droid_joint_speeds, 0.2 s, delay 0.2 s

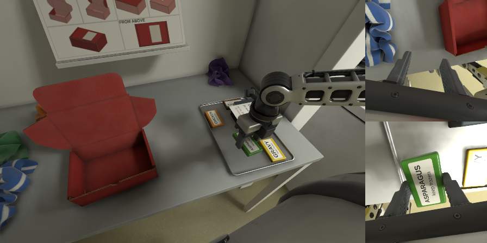R joints 67 87 -90 128 74 -72 47, 293 -344 925, 0 0 -100, -6 -100 0, 54. L joints 80 76 -78 118 93 -79 14, 395 285 1041, 14 -21 -97, -47 -87 12, 50. Torso joints 488. Base. Head -24 49. Camera 111 -32 1358, 60 -27 -75, -41 -91 0

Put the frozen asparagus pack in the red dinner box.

[0.00, 0.00, 0.01, 0.01, 0.01, -0.01, 0.00, 0.63, 0.00, 0.01, 0.00, 0.00, 0.00, 0.00, 0.00, 0.55, 0.000, 0.000, 0.000, 0.00, 0.00, 0.00]
